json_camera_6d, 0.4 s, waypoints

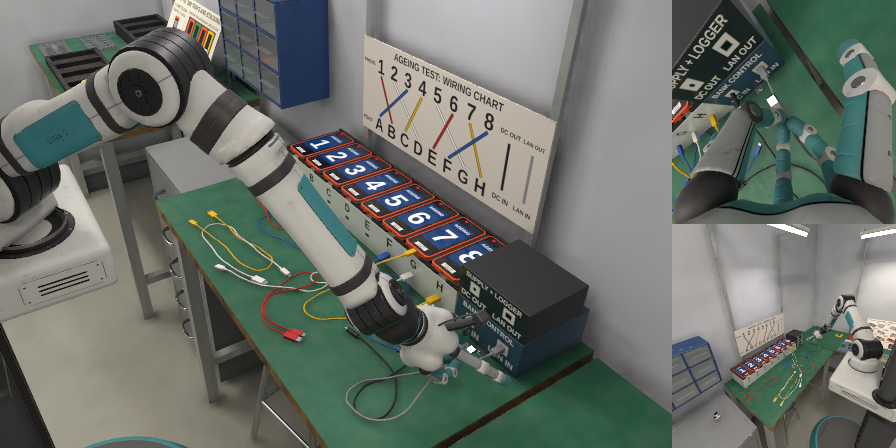R 200 221 1014, 58 44 68, -65 75 7, 5, tips 0 -9 143, 89 -29 145, 7 9 144, -8 9 144, -88 -29 145. Base. Camera 861, -1 -82 -57
{"arm": {"position": [0.200, 0.221, 1.014], "rotation": [0.482, 0.491, -0.725, -0.655, 0.752, 0.074], "gripper": 0.005, "thumb": [0.000, -0.009, 0.143], "index": [0.089, -0.029, 0.145], "middle": [0.007, 0.009, 0.144], "ring": [-0.008, 0.009, 0.144], "little": [-0.088, -0.029, 0.145]}, "base": [0.000, 0.000, 0.000]}

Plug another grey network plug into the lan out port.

{"arm": {"position": [0.194, 0.191, 1.001], "rotation": [0.524, 0.475, -0.707, -0.627, 0.777, 0.057], "gripper": 0.004, "thumb": [0.000, -0.010, 0.143], "index": [0.090, -0.029, 0.145], "middle": [0.006, 0.009, 0.144], "ring": [-0.006, 0.008, 0.143], "little": [-0.089, -0.029, 0.145]}, "base": [0.000, 0.000, 0.000]}
